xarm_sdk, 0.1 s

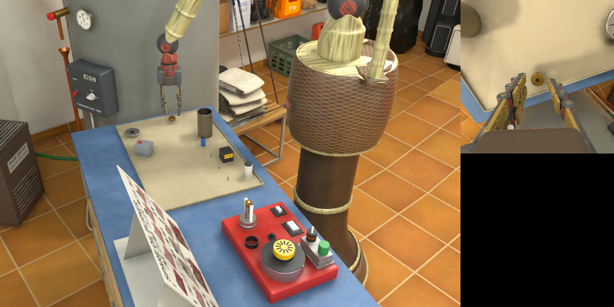R 642 -158 58, 0 0 -100, 100 -6 0, 40. Base. Camera 685 1513 997, -14 -81 -57, -99 15 2
arm.set_servo_cartesian([642.2, -157.7, 58.5, -179.8, -0.1, 86.6])
arm.set_gripper_position(260)
base.move(0.0, 0.0, 0.0)

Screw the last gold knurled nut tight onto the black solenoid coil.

arm.set_servo_cartesian([642.0, -158.3, 40.9, -179.8, -0.1, 86.5])
